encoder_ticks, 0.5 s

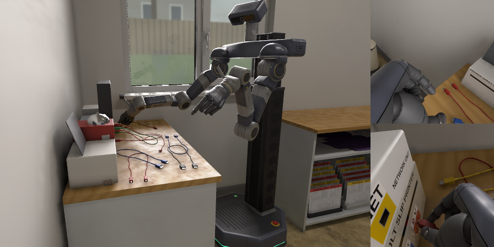R joints 28 51 -48 49 -15 -77 141, 668 -438 800, 64 -21 -74, -38 -92 -7, 0, tips 17 38 124, 16 59 125, 7 45 63, -10 43 56, -22 42 51. L joints -3 27 21 122 3 -91 47, 526 266 996, 56 -46 -68, -64 -77 -1, 19, tips 15 -23 124, 15 -71 125, 6 -43 74, -10 -40 66, -22 -39 59. Torso joints 521. Base. Camera 1008 1091 1175, -46 -86 -23, -88 47 0
2369,2624,1506,2610,1879,1167,3650,0,17,38,124,16,59,125,7,45,63,-10,43,56,-22,42,51,2019,2359,2292,3434,2086,1008,2580,19,15,-23,124,15,-71,125,6,-43,74,-10,-40,66,-22,-39,59,521,0,0,2048

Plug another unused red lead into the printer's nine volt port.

2390,2576,1479,2633,1794,1260,3838,0,26,73,104,24,22,104,7,46,63,-11,42,56,-21,41,52,2018,2361,2291,3429,2084,1009,2580,19,15,-23,124,15,-71,125,6,-43,74,-10,-40,65,-21,-39,59,521,0,0,2048
